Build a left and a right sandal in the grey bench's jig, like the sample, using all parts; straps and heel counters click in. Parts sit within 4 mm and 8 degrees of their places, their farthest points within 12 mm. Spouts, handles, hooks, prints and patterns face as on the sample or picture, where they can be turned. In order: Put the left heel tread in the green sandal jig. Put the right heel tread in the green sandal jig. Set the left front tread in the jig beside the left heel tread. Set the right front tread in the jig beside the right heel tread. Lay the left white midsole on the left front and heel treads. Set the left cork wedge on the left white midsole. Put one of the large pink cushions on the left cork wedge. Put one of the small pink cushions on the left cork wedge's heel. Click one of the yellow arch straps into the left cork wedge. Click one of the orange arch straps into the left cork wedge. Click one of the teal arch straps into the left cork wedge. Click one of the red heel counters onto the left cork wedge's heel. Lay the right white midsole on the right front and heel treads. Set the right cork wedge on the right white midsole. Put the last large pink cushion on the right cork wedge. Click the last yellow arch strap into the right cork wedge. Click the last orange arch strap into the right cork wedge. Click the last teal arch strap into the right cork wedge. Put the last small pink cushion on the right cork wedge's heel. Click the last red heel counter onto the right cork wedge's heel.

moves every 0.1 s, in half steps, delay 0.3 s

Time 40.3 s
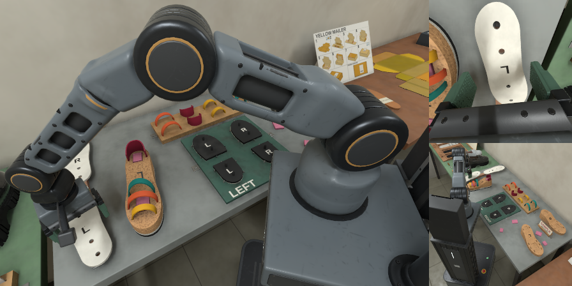C541 R414626318500600500427500432090e485530324

hold
hold
R501520502
R500540500
R500546500502500499500
R500540500
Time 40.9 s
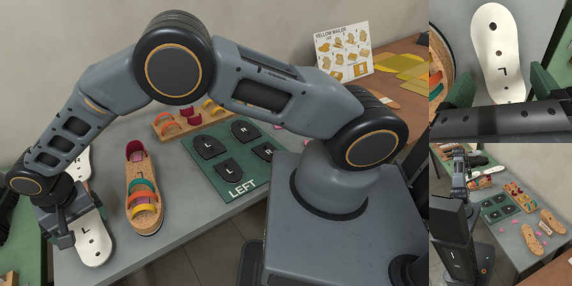C541 R414626318499600500427499432090e485530324

R502522499501500502500
hold
R500498500
R500500500500500500471
hold
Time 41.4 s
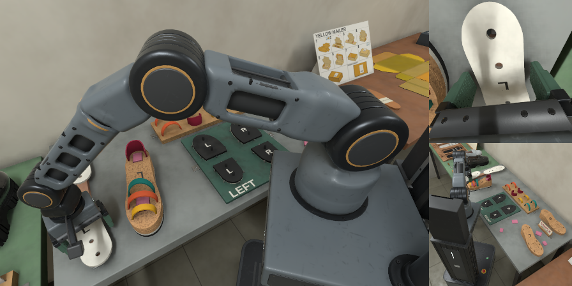C541 R414636318500600501427500432090e482536323

hold
hold
hold
hold
hold
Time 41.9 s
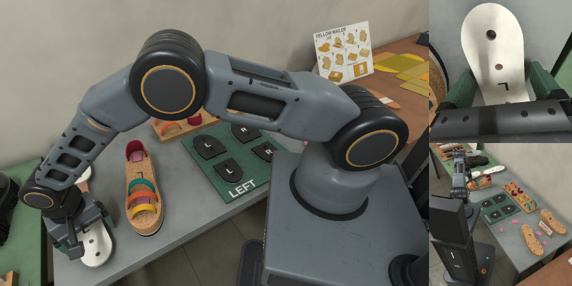C541 R414636318499600501427500432087e482536323

hold
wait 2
R513472511
R527446520500502500500
R542424531
R555418539500504500500
